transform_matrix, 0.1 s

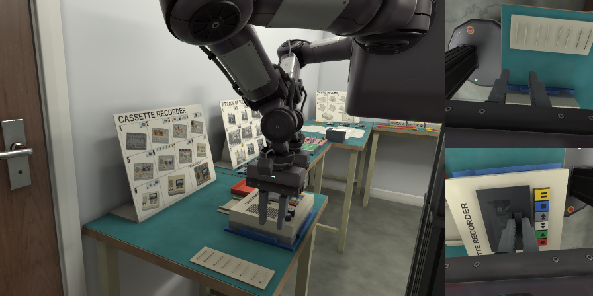R 279 -44 861, 0 1 -100, -100 0 0, 9. L 237 202 887, 0 0 -100, 100 -1 0, 29. Base. Camera 63 758 1183, 46 -86 -24, -88 -48 3
right matrix: 0.000 -1.000 -0.003 0.279 -1.000 0.000 0.006 -0.044 -0.006 0.003 -1.000 0.861; gripper: 0.009
left matrix: 0.009 1.000 0.002 0.237 1.000 -0.009 -0.002 0.202 -0.002 0.002 -1.000 0.887; gripper: 0.029
base: 0.000 0.000 0.000

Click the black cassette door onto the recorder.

right matrix: 0.000 -1.000 -0.003 0.279 -1.000 0.000 0.005 -0.044 -0.005 0.003 -1.000 0.856; gripper: 0.000
left matrix: 0.009 1.000 0.002 0.237 1.000 -0.009 -0.001 0.202 -0.001 0.002 -1.000 0.887
